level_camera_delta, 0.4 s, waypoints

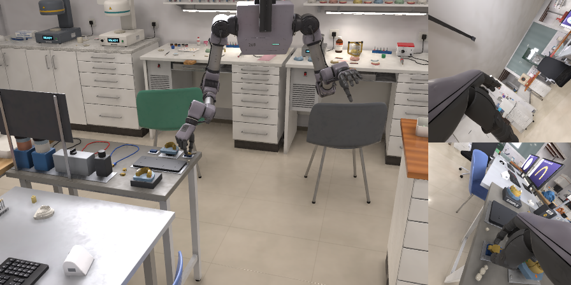R -159 934 2007, 0 100 0, -59 0 -80, 9, tips 15 29 125, 22 61 126, 5 44 64, -12 42 58, -27 39 52. L 559 582 1807, 15 57 -81, 28 76 59, 96, tips 15 12 123, 26 -105 124, 5 -106 125, -16 -106 122, -40 -102 103. Base. Camera 958, -1 40 91, 100 3 0

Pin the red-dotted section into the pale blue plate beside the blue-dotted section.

R500500500500500500506t500497500i501506500m500499509r500499506l500499505 L500500500i500500500m500500500 B500500500
